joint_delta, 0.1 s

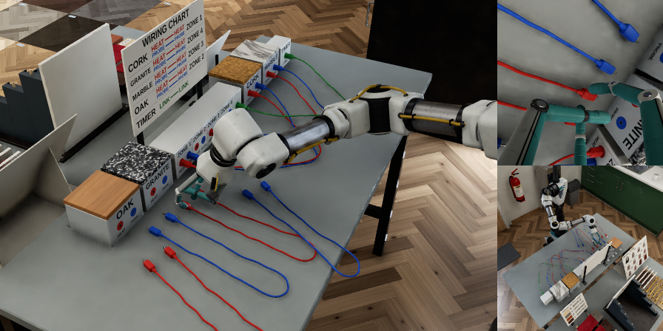R joints 70 33 -74 100 45 -89 74, 723 -145 26, 44 -10 -89, 87 -19 45, 39, tips 0 37 173, 18 10 199, -17 10 199. Torso joints 331. Base. Camera 246 740 936, 28 -73 -62, -93 -36 0

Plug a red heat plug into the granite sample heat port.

R487500495495487514501499t500500499i500500500m500500500 B500500500
